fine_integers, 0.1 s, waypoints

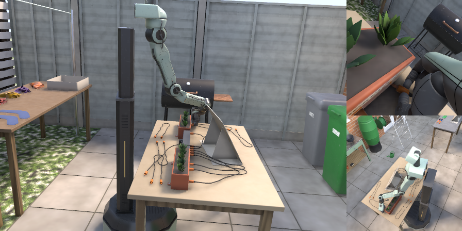R 449 307 4, -8 -1 -100, -15 99 0, 1, tips 22 40 128, 25 68 130, 8 52 83, -13 48 74. Base. Camera -34 -1981 803, 12 95 -30, 99 -11 5
44908,30716,446,2355,-30497,119,78,2241,4012,12759,2456,6825,12972,829,5175,8304,-1303,4839,7352,0,0,0

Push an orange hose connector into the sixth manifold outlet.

44891,30730,3150,2358,-30487,127,0,2349,4773,12445,2579,6110,12636,831,5222,7773,-1305,4979,6919,-39,0,11
